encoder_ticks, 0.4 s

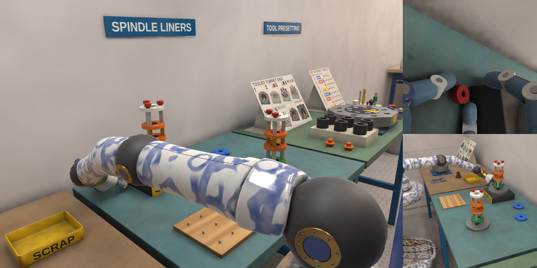R joints -10 83 -17 36 -60 37 159, 858 -99 846, 64 -61 -47, -42 -79 45, 38, tips 0 -27 146, 24 14 147, -24 13 146. Torso joints 519. Base. Camera -66 312 1289, 71 -64 -29, -68 -74 -4
1934,2994,1852,2461,1367,2471,3860,38,0,-27,146,24,14,147,-24,13,146,519,0,0,2048

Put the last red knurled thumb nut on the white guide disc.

1933,2995,1851,2461,1366,2470,3862,27,0,-23,146,20,11,147,-15,8,146,519,0,0,2048
